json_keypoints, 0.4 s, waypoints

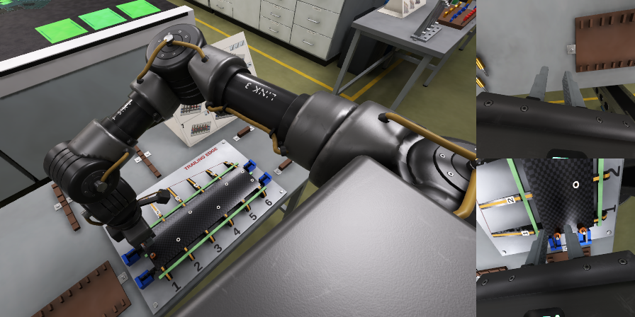R 410 11 941, -1 0 -100, -100 -7 1, 28. L 371 450 973, 0 0 -100, -29 -96 0, 26. Base. Camera 109 -45 1518, 48 -39 -79, -63 -78 0
{"right": {"points": [410.8, 11.7, 1060.7, 434.3, 12.8, 940.6, 386.1, 9.5, 940.9]}, "left": {"points": [371.1, 449.6, 1092.6, 364.4, 427.7, 972.6, 377.7, 471.5, 972.5]}, "base": [0.0, 0.0, 0.000]}

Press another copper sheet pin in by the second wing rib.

{"right": {"points": [427.7, -133.8, 1060.6, 450.9, -132.8, 940.4, 402.6, -136.0, 940.8]}, "left": {"points": [370.9, 448.6, 1092.9, 364.2, 426.9, 972.9, 377.5, 470.7, 973.0]}}
